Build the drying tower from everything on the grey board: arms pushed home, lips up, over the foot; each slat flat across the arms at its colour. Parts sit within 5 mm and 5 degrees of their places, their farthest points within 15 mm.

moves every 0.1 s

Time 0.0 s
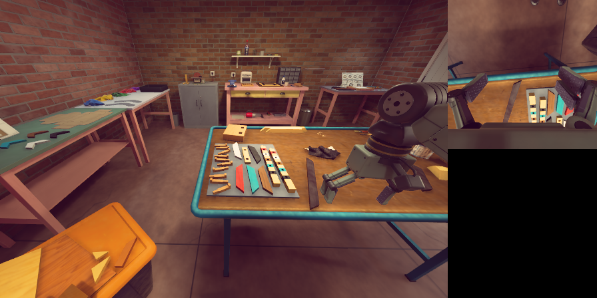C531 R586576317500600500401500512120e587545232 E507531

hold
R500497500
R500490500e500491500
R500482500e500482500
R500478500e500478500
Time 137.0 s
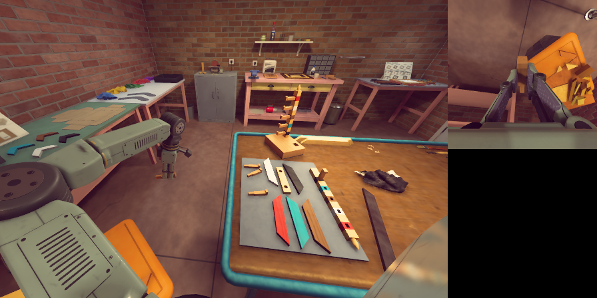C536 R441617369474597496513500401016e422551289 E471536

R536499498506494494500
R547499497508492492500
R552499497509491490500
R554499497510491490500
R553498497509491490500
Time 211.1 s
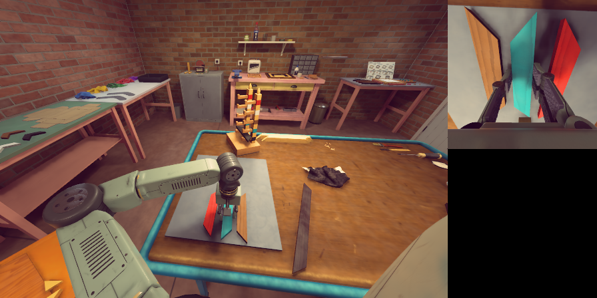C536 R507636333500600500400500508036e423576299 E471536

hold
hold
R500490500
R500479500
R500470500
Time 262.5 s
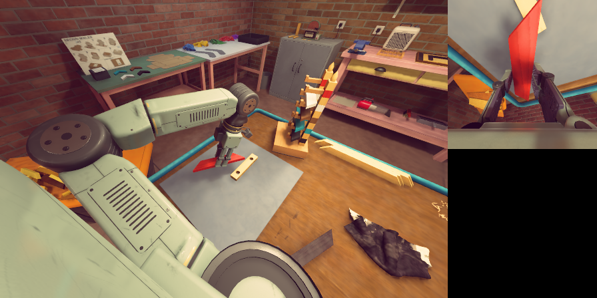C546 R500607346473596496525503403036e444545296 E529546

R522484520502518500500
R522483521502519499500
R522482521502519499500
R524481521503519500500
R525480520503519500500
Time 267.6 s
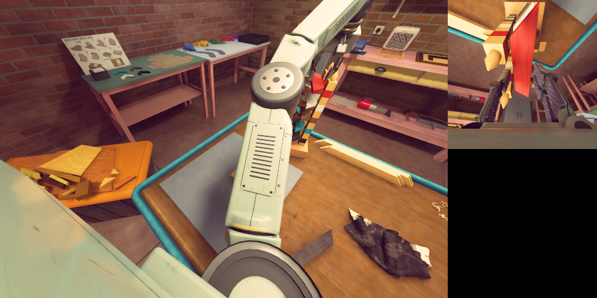C546 R592550398510595529406500533044e529534324 E529546

hold
hold
hold
R491493502503500499497
R480489506507498497500
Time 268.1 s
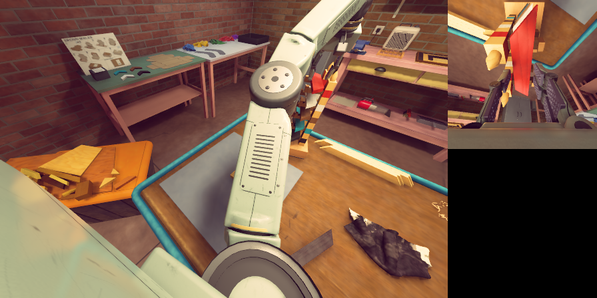C546 R591549398510595530406500533044e527534324 E529546

R467498512511497495500
R459514515513497495500
R458527506511499497500
R461534492509501500500e433521499
R466536481506503503500
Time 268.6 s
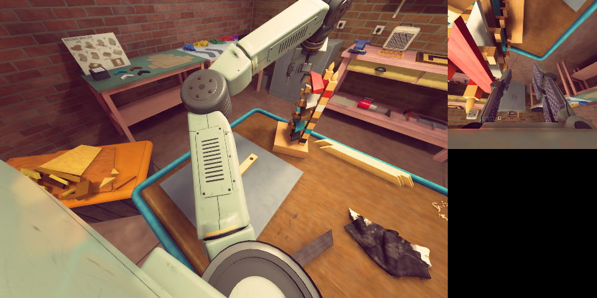C546 R570556401514585550405498530041e491540326 E529546

R469537476503504504500
R473537472502504505500
R474538470501505506500
R475537470500505506500
R475537470500505505500
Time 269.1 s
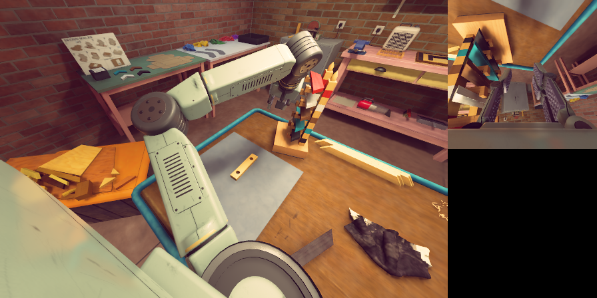C546 R556574387511583554407489536041e467548319 E529546

R474538470500506504500
R474538470499507503500
R474536471497507501500e466527480
R473537471496508500500
R472537472496509498500
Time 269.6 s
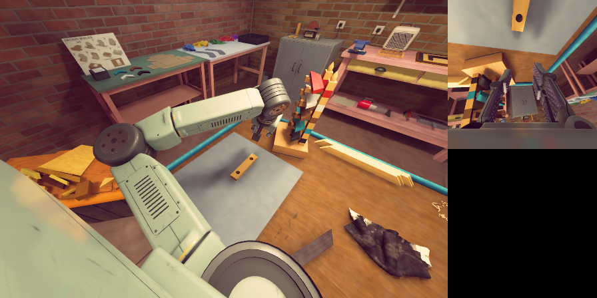C546 R540597369515584552414486549041e447561307 E529546

R471538472495510496500
R472537474493511495500
R474537475493510494500
R481536481495507495500
R489532489497505498500
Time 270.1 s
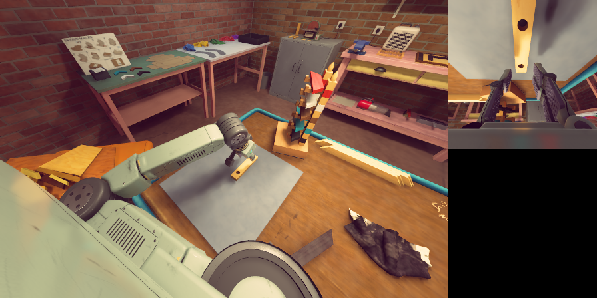C546 R526617355532586540423499564041e431582286 E529546

R495519496
R498507499
hold
hold
R500508500
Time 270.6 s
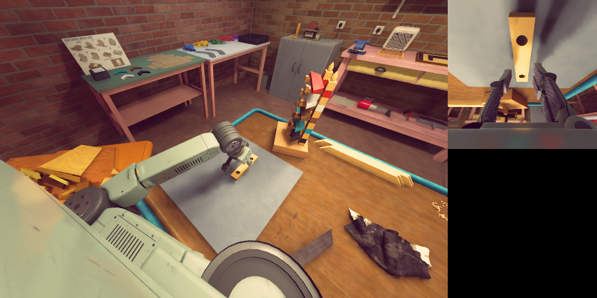C546 R525622354532587538425500566041e430585283 E529546

R500516500
R500517500e500514497
R500516500e500514497
R500510500e499506498
R500503500
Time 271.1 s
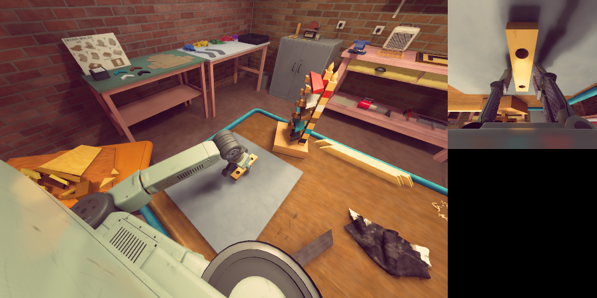C546 R525630354532587538424500566041e430590282 E529546

hold
R501500500500500499460
hold
R500500500
hold
hold
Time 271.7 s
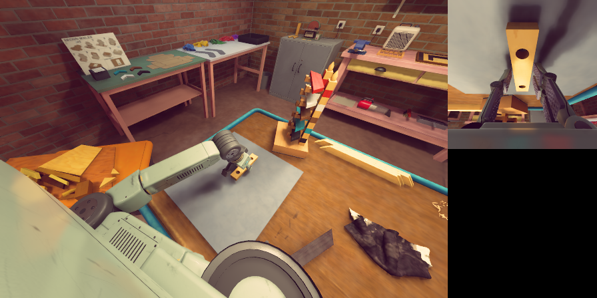C546 R525630354533587538424500566041e430590282 E529546

hold
hold
hold
hold
hold
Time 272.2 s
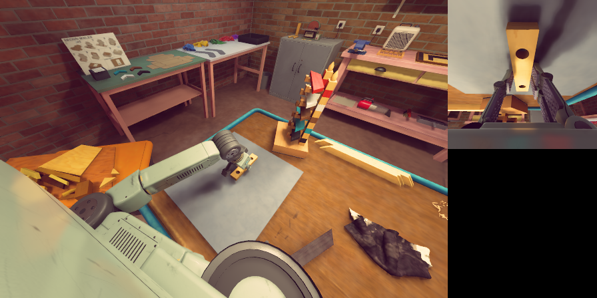C546 R525630354533587538424500566033e430590282 E529546

hold
hold
R500490500
R500479500
R500475500
R500478500
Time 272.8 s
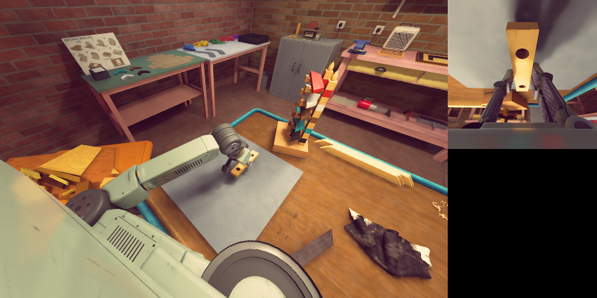C546 R525622354533587538424500566033e430585283 E529546

R500487500
R500495500
hold
hold
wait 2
B501499495
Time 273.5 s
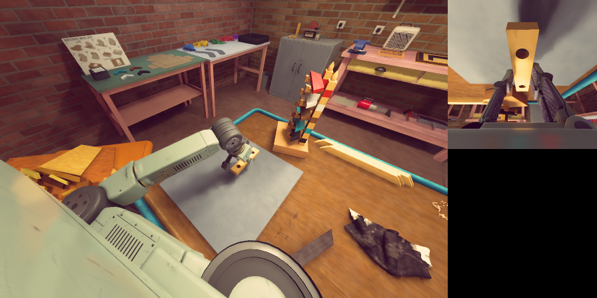C546 R525619354533587538424500566033e430583284 E529546

B504494482
B508488465
R502501500 B511484451
B512481442
B512481443
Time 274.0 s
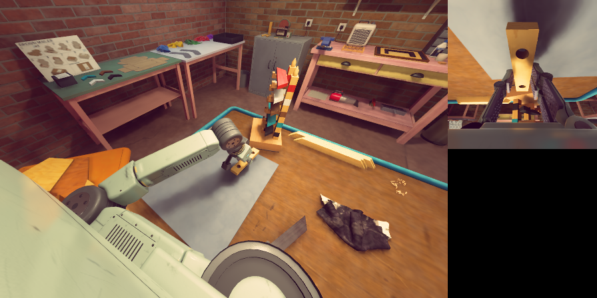C546 R525619354533587538424500566033e433583285 E529546

B511482447
B509486459
B505492476
hold
hold
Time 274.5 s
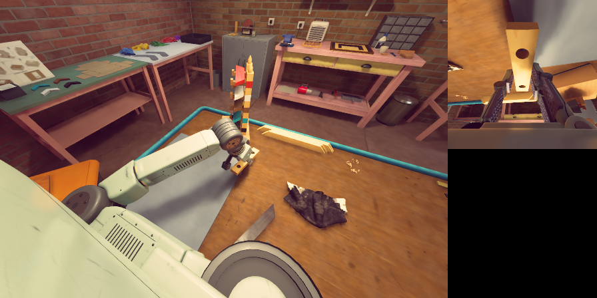C546 R525619354532587538424500565033e429583284 E529546

hold
hold
hold
R502484508502496503500
R505467517503492506500
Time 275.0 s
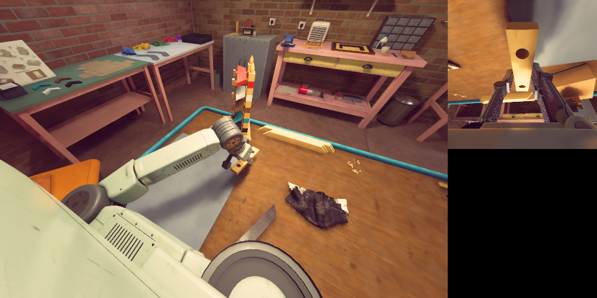C546 R525616356531587540423498564033e431581285 E529546

R507457521503490507500
R508452523504489507500
R508450523505489505500
R510449523504490503500
R510450522504491500500
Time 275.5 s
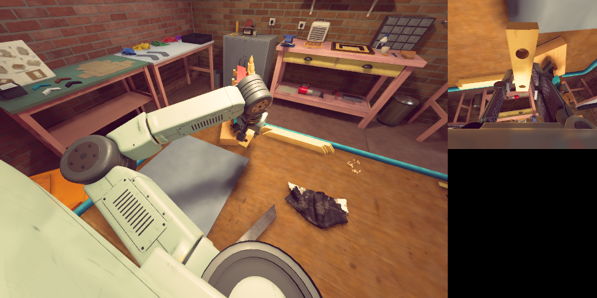C546 R530590368513586549413486547033e442557300 E529546

R510451520504492499500
R511449520504493497500
R512449520503493495500
R511449521503493495500
R510450521503493494500e522484512
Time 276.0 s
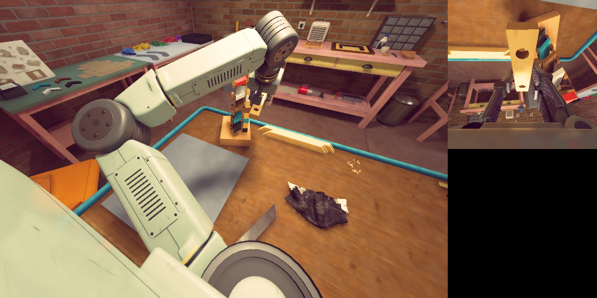C546 R535565378510583555407489534033e454542306 E529546

R508452524503493494500e524495518
R505454528502493495500e527493518
R501457533500492496500
R495463537498491497500
R488471544496490498500
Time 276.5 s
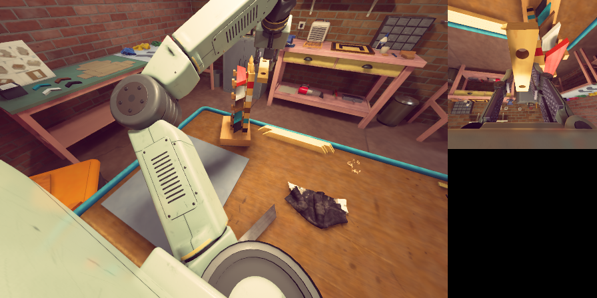C546 R537538396509582556402498519033e470535315 E529546

R483481546494491499500
R485492542495493500500
R490501534498495501500
R495503520500497501500
hold
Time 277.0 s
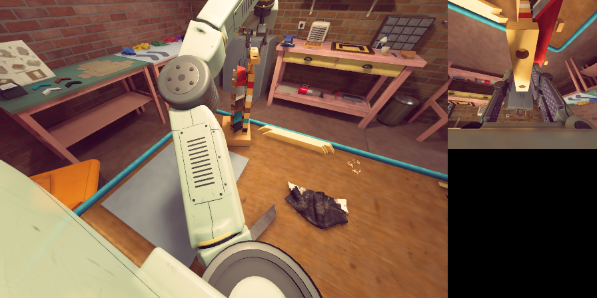C546 R531534414504587550400501508033e488531320 E529546

hold
hold
hold
hold
R499501500
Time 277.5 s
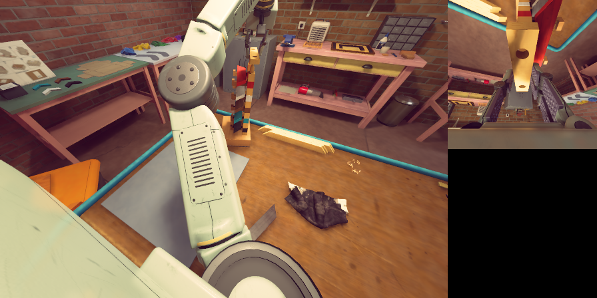C546 R531534415504586550400500507033e488531320 E529546

hold
hold
hold
R500505501
R499511501
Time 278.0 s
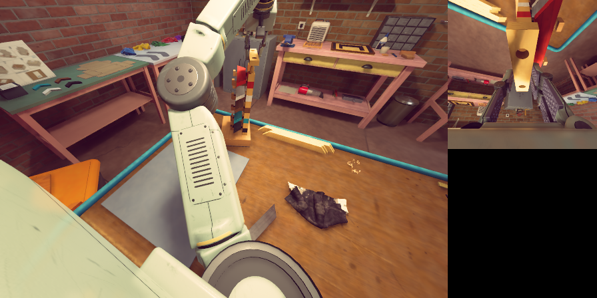C546 R530536415504586550400500507033e487532321 E529546

R499515501
R499515501
R500516500
R501516500
R501516502
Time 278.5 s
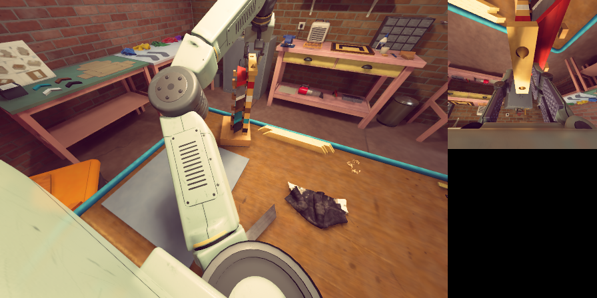C546 R530542415504585552400500507033e482535321 E529546

R501518503
R500519504
R500517505
R500514504
hold
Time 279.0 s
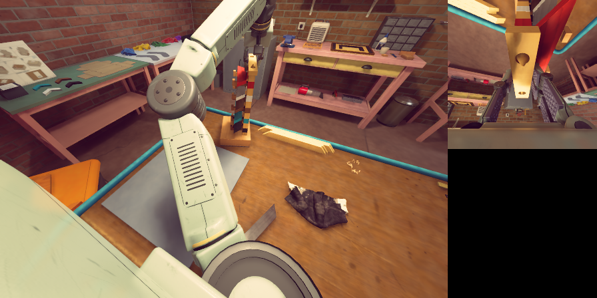C546 R531545416504585552400500507033e480537322 E529546

hold
R500505501
R500501500498500500510
R500500500
hold
hold
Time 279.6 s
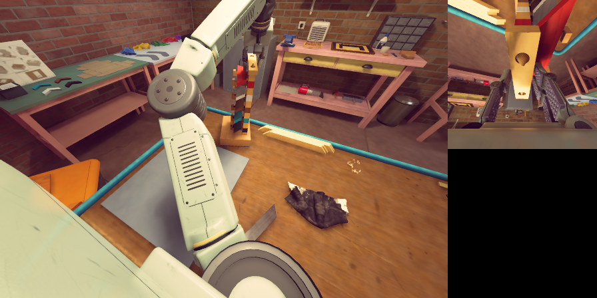C546 R530545415504586551400501507043e481537321 E529546

hold
hold
R500486500
R500474501
R502475506
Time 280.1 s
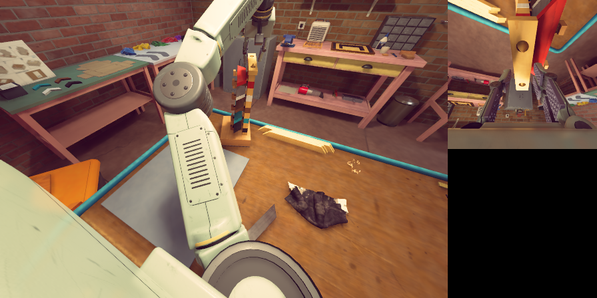C546 R530538416504586550400501507043e484534321 E529546

R502484513
R501493511
hold
hold
R500500500500500501460
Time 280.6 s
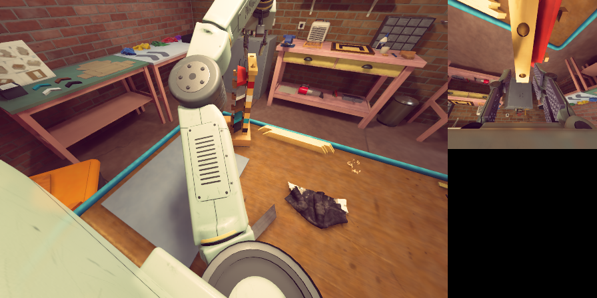C546 R531535419504586550400500507043e492531322 E529546

R500501500500500500460
R500500500500500500460
R499500500500500500464
R501500500
hold
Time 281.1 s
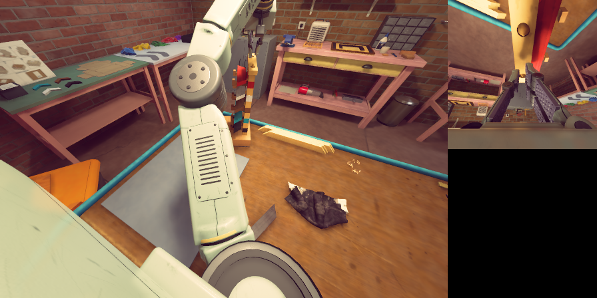C546 R531535419504586550400500507007e492531322 E529546

hold
hold
hold
hold
R500505500
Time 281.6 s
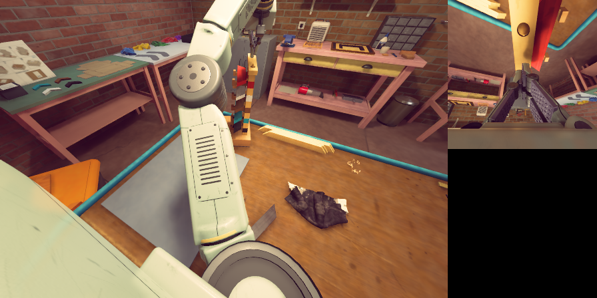C546 R531535419504586550400500507000e492531322 E529546

R500510500
R500515501
R499517501
R500518502
R500520504
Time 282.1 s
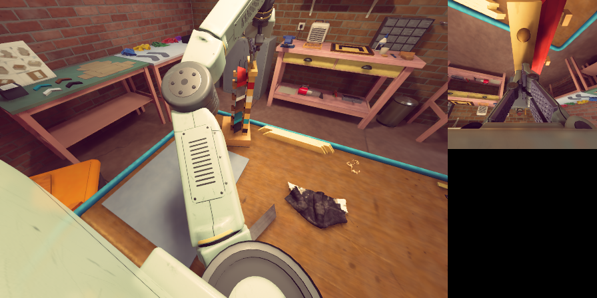C546 R531539419504586551400500508000e488534323 E529546

R500520506
R500520505
R500519505
hold
hold
R500501504
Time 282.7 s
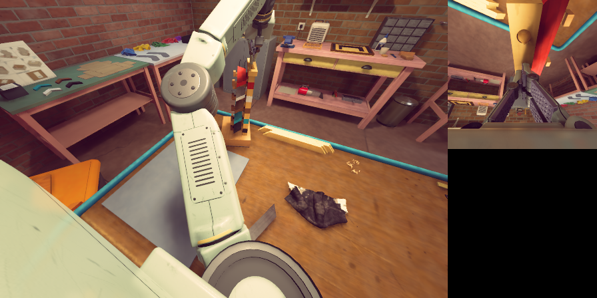C545 R531540419504585552400500508000e487534323 E529546

R503486503499499500540
R520480506505495499540
R538483507510491499540e526499505
R547499510512488499540e525509510
R547514510511486499540e524515512
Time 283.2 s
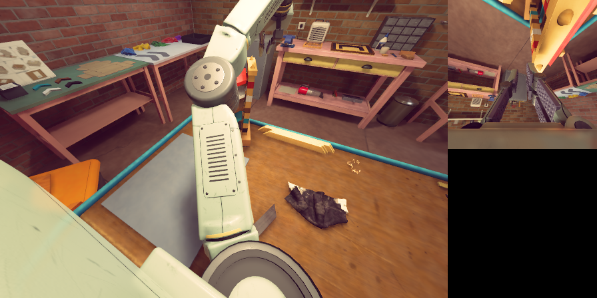C546 R542534422499581558400501498016e499533325 E529546

R537524503508484499540e519519512
R527532496504482498540e514519510
R520540492501482496540
R515544490499482496533
R510545487498481496500
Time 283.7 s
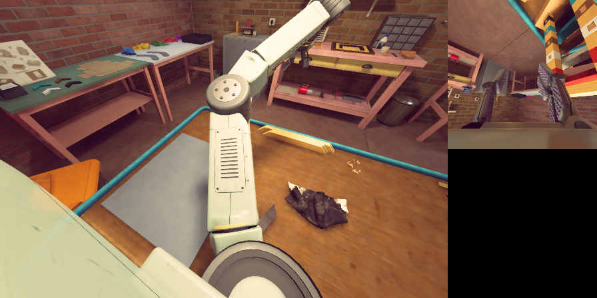C546 R558551421482576562406506467061e507543330 E529546

R506545486497482496500
R505546486496482495500
R503546486495482495500
R502545487495482495500
R501543488495482495500e507514504
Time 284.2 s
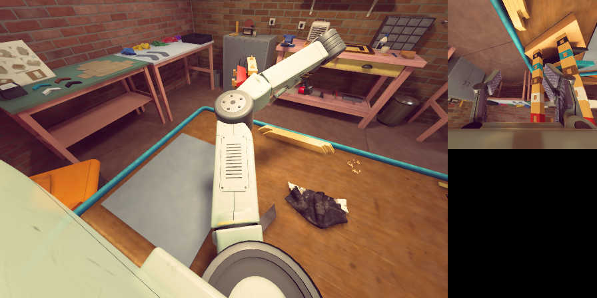C546 R561578413468582547426510433080e510553334 E529546

R499540489496483496500e504508502
R497539490496482496500e505506502
R496537493495482495500e506504501
R494535495495482495500e505508501
R492532497496482496500
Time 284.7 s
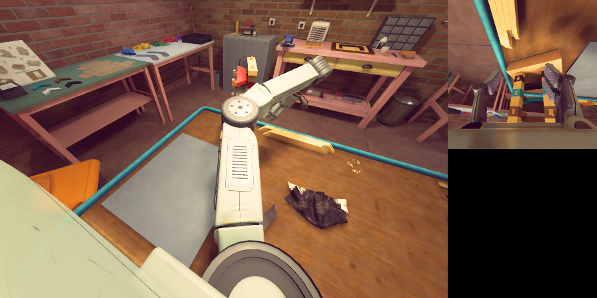C546 R560599408462588528454509412080e513557335 E529546

R491531498496482496500
R488527501496483496500
R485525503496483496500
R484524504496482496500
R484525505496482496500
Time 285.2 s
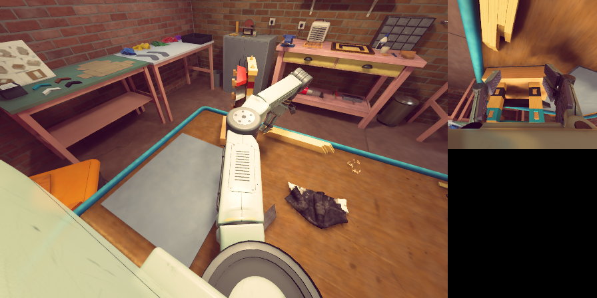C546 R553615409463593508488504401080e516566336 E529546

R485527505497486497500
R485530504498489498500
R487530502499493499500
R490525501
R494515501
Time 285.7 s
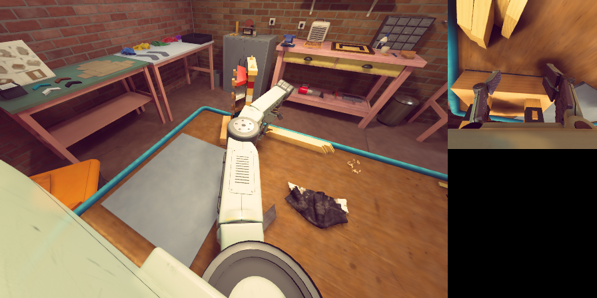C546 R545630410466594498506500400080e516574336 E529546

R498505500500500500500
hold
hold
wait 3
R500499500
hold
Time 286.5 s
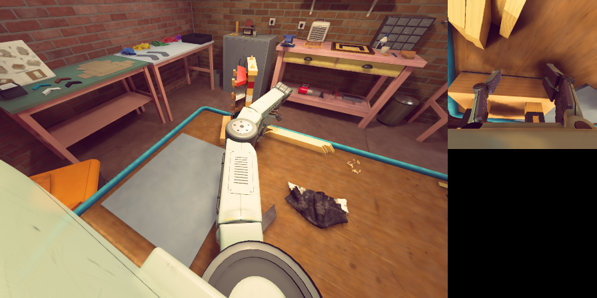C546 R545631410466594498506500400080e515574337 E529546

hold
hold
R496500500
R493501501
R490501501
R489500502500502500500
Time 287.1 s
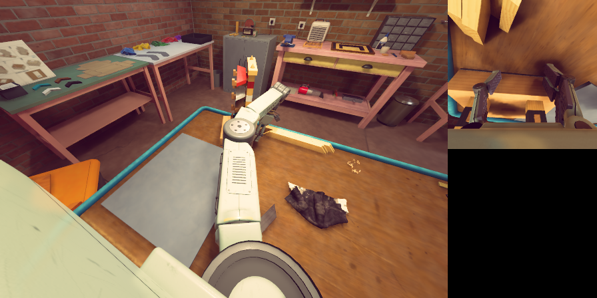C546 R543631411466594498505500400080e513574337 E529546

R485500503500504500500
R479500505500506500500
R477500506500506501500
R476500507500506501500
R476500507500506501500
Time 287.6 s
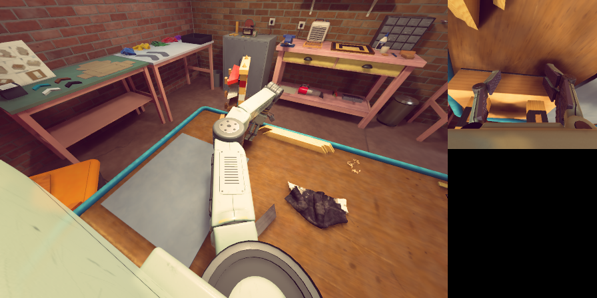C546 R535631412467594501496500400081e505574336 E529546

R476500507500507501500
R477500507501506501500
R477500507501506501500
R476500508500506501500
R476500508500506501500
